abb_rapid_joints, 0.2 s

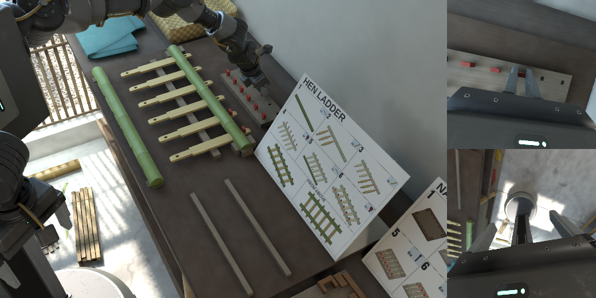R joints 120 17 -95 130 -74 24 -154, 373 -100 423, 0 0 -100, 0 -100 0, 110. L joints 46 74 -98 51 -23 1 -44, 359 836 53, 24 35 -91, 83 -56 0, 16. Torso joints 920. Base. Camera 818 -300 1092, -32 59 -74, 88 48 0
T_ROB_R: MoveAbsJ [120.0,16.6,-94.9,130.3,-73.6,24.3,-153.9], vmax, fine, tool0;
T_ROB_R: g_MoveTo 110.0;
T_ROB_L: MoveAbsJ [45.6,73.7,-97.8,50.8,-22.8,1.4,-43.9], vmax, fine, tool0;
T_ROB_L: g_MoveTo 16.0;
Set_torso [920.4];
Set_base [0.0,0.0,0.0];

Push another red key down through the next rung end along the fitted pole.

T_ROB_L: MoveAbsJ [45.6,73.6,-97.8,50.7,-22.9,1.5,-43.9], vmax, fine, tool0;
T_ROB_L: g_MoveTo 0.0;
